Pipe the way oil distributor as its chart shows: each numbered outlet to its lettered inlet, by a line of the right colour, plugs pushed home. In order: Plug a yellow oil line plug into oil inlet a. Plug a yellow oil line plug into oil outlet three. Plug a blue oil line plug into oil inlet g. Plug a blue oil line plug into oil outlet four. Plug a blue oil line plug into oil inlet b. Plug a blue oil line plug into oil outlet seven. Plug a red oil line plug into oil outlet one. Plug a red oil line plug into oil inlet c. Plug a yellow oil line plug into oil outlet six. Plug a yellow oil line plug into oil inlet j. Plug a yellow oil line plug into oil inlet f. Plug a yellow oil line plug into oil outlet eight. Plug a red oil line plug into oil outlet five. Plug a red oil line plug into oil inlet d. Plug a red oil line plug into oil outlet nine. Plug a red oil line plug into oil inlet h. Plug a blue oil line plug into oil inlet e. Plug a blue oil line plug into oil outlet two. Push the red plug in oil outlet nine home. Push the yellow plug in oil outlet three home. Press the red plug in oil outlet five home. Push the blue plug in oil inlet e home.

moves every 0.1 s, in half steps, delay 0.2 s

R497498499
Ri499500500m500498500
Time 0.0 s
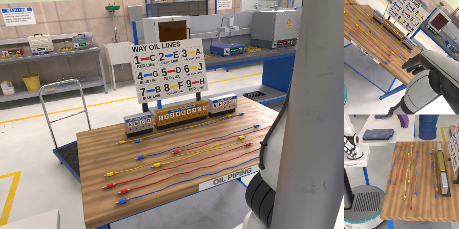C524 R642562400499600500453499588136t521485675i530648677m506649678r482650673l460647646e565502341

R498500501i497500500m500473498r500485502l500497502
R498500501i494500500m501437479r501441491l502469509
Ri493500499m502423446r502417458l509424494
Rm503446439r503431425l510414454
Rm502478458r502469435l506446436
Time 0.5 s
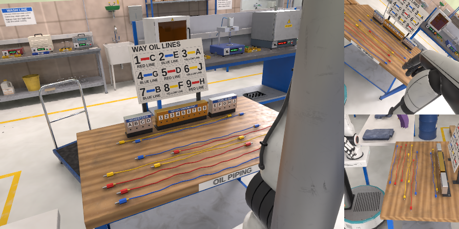C524 R642562400499600500453500588118t521485675i525648677m506599666r483607670l462626654e565502341

Rl501487452
Rm500499491r501500492l499502479
Ri500501500m500500493r501500497l501502491
R489502502t500506501i500496500
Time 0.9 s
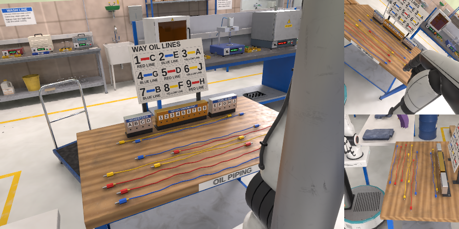C524 R642562400499600500453499588097t521484675i522643678m509562612r485557596l469555591e565502341

R475508506500502500500t500511501i500490500l501500498
R449514513498510501500t500513501i500488500
R423522520499518503500t500513500i500489499
R404528525499522503500t500512500i500488500
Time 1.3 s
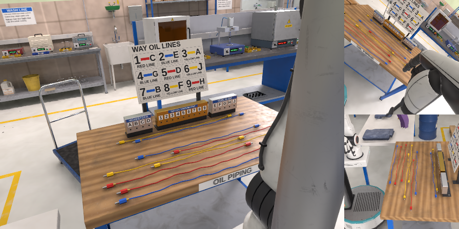C524 R639564401499600500455500589084t522493676i522635678m509562605r486557594l470555585e560502339

R401530527499524503500t500512500i500488500
R398530526500528504500t500513500i500487499
R398532526500528504500t500512500i500488493
R398532526500526504500t500510499i500488486
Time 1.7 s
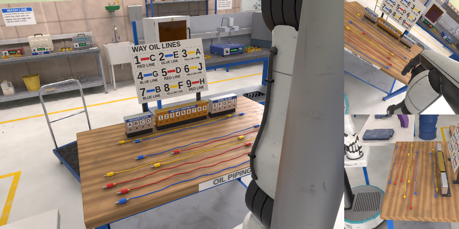C524 R618571407496600498471501596061t522509677i522619678m509562605r486557594l470555585e541502331

R398532526502526506500t500509494i501488481
R398530526503528505500t500510486i502489486
R426522521505520504500t501509483i502490493
R465510508504508502500t500503491i501491499
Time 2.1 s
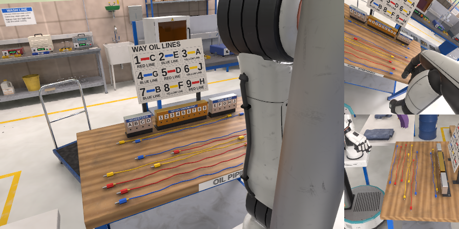C524 R596578412492600498492501600037t522523673i523601660m509562605r486557594l470555585e527507316

Rt501505491i501488500
Rt501510495i501490500
Rt502511495i501494499
Rt501508499i500497500
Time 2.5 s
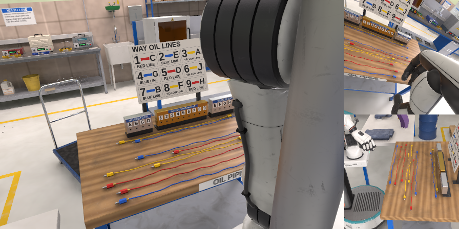C524 R589580414490600500498500600022t523532657i525589657m509562605r486557594l470555585e525509312

Rt501507500i500498500
Rt500509500
Rt500501498i501495498r500500499l501500499
Rt500499500i500499500r499500500l501500500
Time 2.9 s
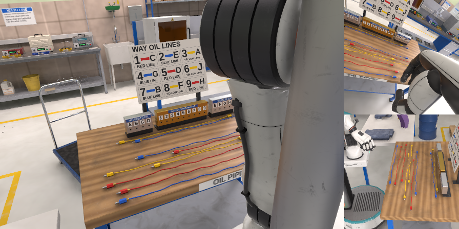C524 R589580414490600500498499600009t524543655i525585657m509562605r486557594l470555585e525509312

R502500503t500503500
R511500510t501505499i501497498m500500499r500501499l500500499
R525500517t500502500i500501500m500500501r500501500l500500501
R541500531t500501500m500500501l500500501
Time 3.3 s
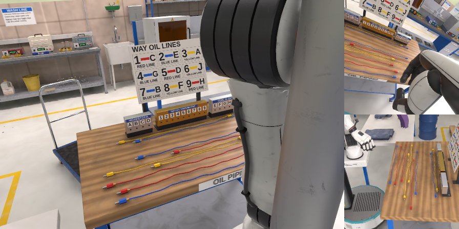C524 R589580415490600500498499600005t524547655i526583657m509562605r486557593l470555585e526508313

R546506551t500501501i499502501r500500501l500500501
R536516576
R509524589502504499500
R465530583503512501500
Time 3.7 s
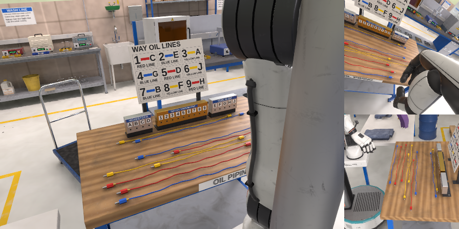C524 R598581424490599500498500600003t525549655i526584657m509562606r486557594l469555585e538503323

R433532573503520501500
R416532562504524502500
R410530557507524503500
R411530554507524503500
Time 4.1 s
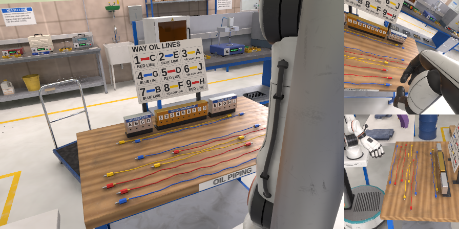C524 R590588441488599499508502600002t525550655i525584657m509562606r486557594l469555585e544502325

R413530550505524504500
R417528545505522504500
R422526537505520504500
R425522531505518504500
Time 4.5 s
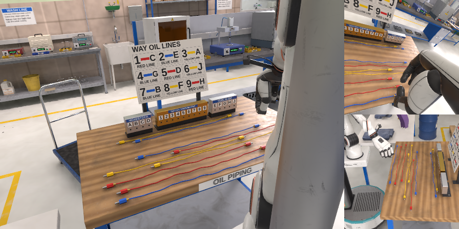C524 R571595453485599502526502597002t525550655i525584657m509562606r486557594l469555585e548502324

R425520524505518504500
R423522520505518504500
R423522513505516504500
R423522509503518505500
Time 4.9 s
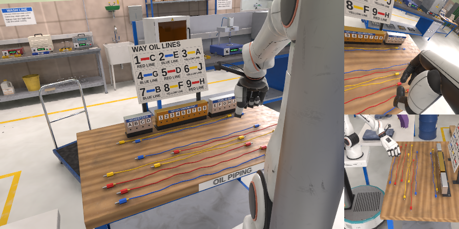C524 R555601460484598507540500592002t525550655i525584657m509562606r486557594l469555585e551502328

R419520503503518505500
R409522498503520505500
R404524490503522505500
R397524487503524505500
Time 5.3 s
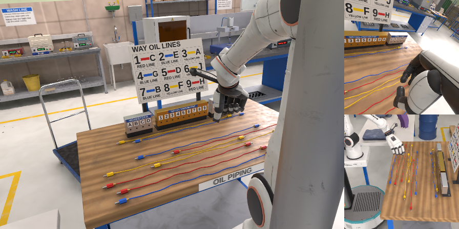C524 R537605462483598511552499585002t525550655i525584657m509562606r486557594l469555585e552501332

R396524485502524506500
R395526483502524506500
R397526482502524506500
R395524483502524506500
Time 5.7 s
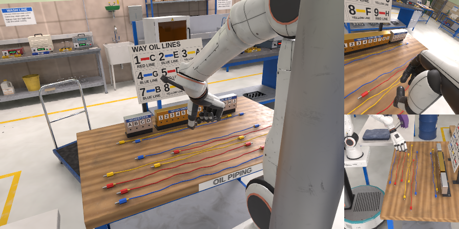C524 R514611459483597517568499574002t525550655i525584657m509562606r486557594l469555585e548501342

R395526483502522506500
R395526483502522506500
R397526482502524503500
R395526483502524503500
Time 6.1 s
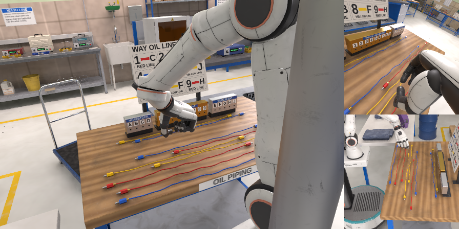C524 R491616456484596524580499560002t525550655i525584657m509562606r486557594l469555585e535504353

R398526484502522506500
R413522486502518506500
R430518487500514504500
R452512492499508503500
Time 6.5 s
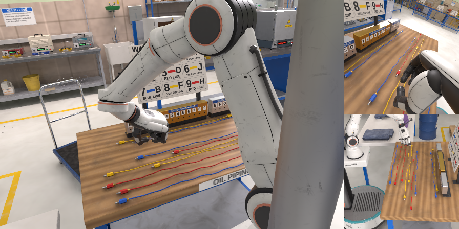C524 R468622453487595529590499544002t525550655i525584657m509562606r486557594l469555585e517512361

R472506497499504503500
hold
R500498500
hold
